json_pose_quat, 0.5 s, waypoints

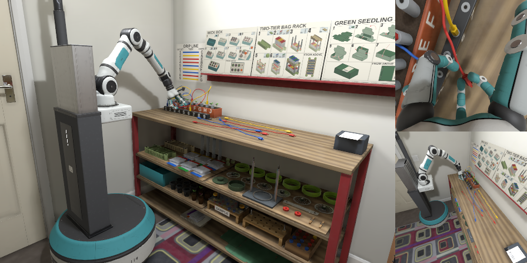R 674 53 834, 28 -32 -90, -79 46 -41, 27, tips 0 -21 134, 113 -37 129, 13 17 135, -13 18 134, -114 -39 127. Base. Camera -623 -1312 1173, 71 65 -27, 68 -74 2
{"arm": {"position": [0.674, 0.053, 0.834], "rotation": [0.045, -0.474, 0.853, -0.214], "gripper": 0.027, "thumb": [0.000, -0.021, 0.134], "index": [0.113, -0.037, 0.129], "middle": [0.013, 0.017, 0.135], "ring": [-0.013, 0.018, 0.134], "little": [-0.114, -0.039, 0.127]}, "base": [0.000, 0.000, 0.000]}

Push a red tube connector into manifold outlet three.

{"arm": {"position": [0.668, 0.061, 0.866], "rotation": [0.046, -0.470, 0.855, -0.213], "gripper": 0.009, "thumb": [0.000, -0.019, 0.133], "index": [0.112, -0.037, 0.129], "middle": [0.006, 0.014, 0.129], "ring": [-0.007, 0.015, 0.132], "little": [-0.113, -0.037, 0.128]}}
